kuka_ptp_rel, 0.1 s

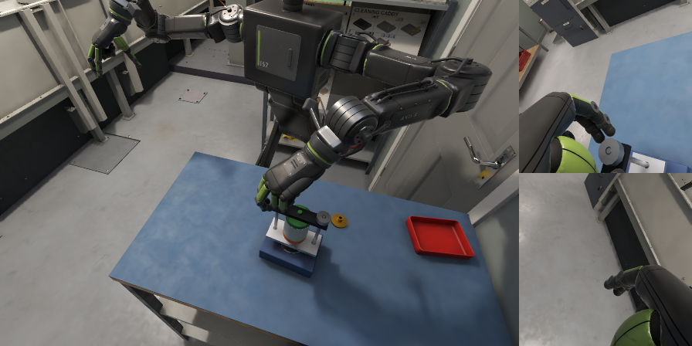R joints 63 68 -29 118 62 -108 53, 438 -376 271, -1 0 -100, 92 -39 -1, 96, tips 15 -12 123, 24 105 124, 6 106 125, -10 40 66, -21 39 60. L joints 112 62 -108 95 104 -54 -7, 532 285 200, -1 0 -100, -81 59 1, 37, tips 15 -21 124, 24 -73 125, 7 -73 125, -10 -40 66, -22 -40 59. Torso joints 457. Base. Camera 829 422 639, -57 -37 -74, -57 82 2

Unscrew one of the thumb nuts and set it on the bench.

L: PTP_REL {A1 -4.28, A2 -1.84, A3 5.63, A4 -5.01, A5 4.32, A6 -6.05, A7 -12.63}
L: GRIP(37.2)
